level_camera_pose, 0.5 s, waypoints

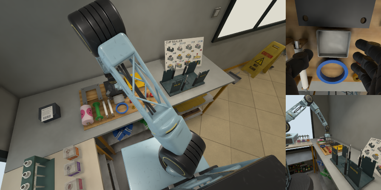R -210 808 597, 1 100 0, 93 -1 38, 89, tips 0 -57 176, 30 55 178, 0 55 178, -30 54 178. Base. Head -19 53. Camera 888, 0 80 60, 100 0 0
R447702399501600500593499538089t500500500i500500500m500500500r500500500 B500500500 E500500

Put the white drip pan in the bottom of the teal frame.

R450711396501600500592500539089
